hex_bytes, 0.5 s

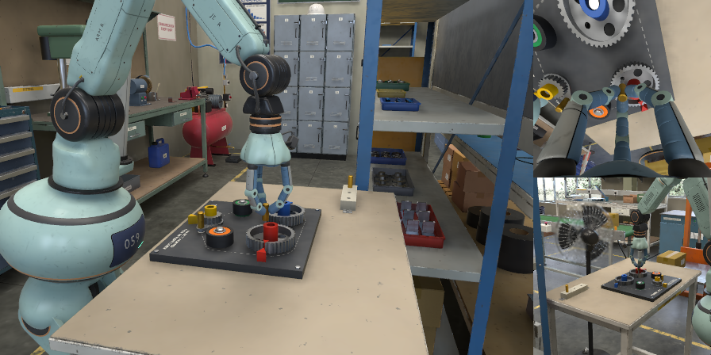R -2 273 761, 0 100 0, 37 0 -93, 8, tips 0 -12 146, 11 7 146, -10 6 146. Base. Camera 359, 0 27 96, 100 0 0

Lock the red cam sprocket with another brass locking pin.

7F4807938800800800FFF800800800800800800800800800800800800
